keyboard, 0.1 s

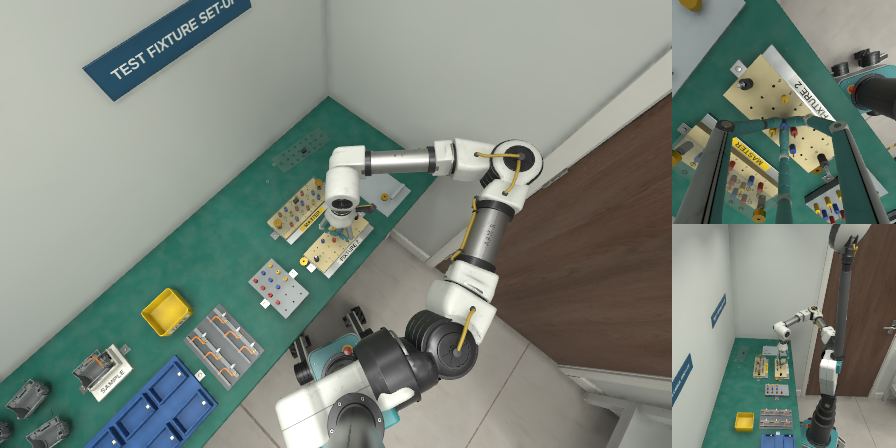R 8 891 311, -2 100 0, -41 -1 -91, 7, tips 0 -10 198, 9 5 198, -8 5 199. Base. Camera 938, 0 93 36, 100 0 0

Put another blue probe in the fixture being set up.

> f4 x7
